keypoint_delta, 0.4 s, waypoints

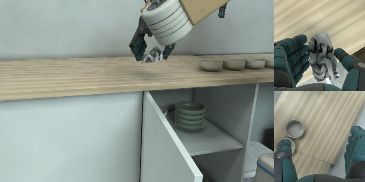R 344 -7 1449, -43 90 -5, -68 -28 67, 156, tips 0 -96 181, 43 93 184, 14 93 184, -14 93 184, -43 93 184. L 67 178 1150, 0 88 48, 97 12 -22, 72, tips 0 55 180, 43 -43 183, 14 -43 183, -14 -43 183, -43 -43 183. Camera 1164, 1 29 96, 100 -3 0

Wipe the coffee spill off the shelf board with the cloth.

R500500500500499499500500499i500500500m500500500r500500500l500500500 L425504534457497523483498480t500494500i500503500m500503500r500503500l500502500
